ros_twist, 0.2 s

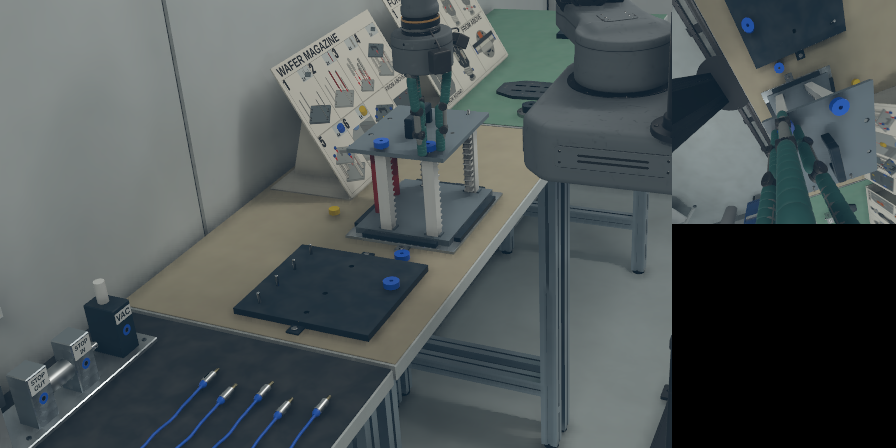R 404 -81 181, 0 0 -100, 94 35 0, 25. Base. Camera -254 1369 841, 46 -77 -45, -88 -46 -10

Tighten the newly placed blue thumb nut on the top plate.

twist: {linear: {x: -0.001, y: 0.002, z: -0.001}, angular: {x: -0.04, y: 0.02, z: -2.22}}
gripper: {position: 0.015}
cmd_vel: {linear: {x: 0.000, y: 0.000}, angular: {z: 0.00}}
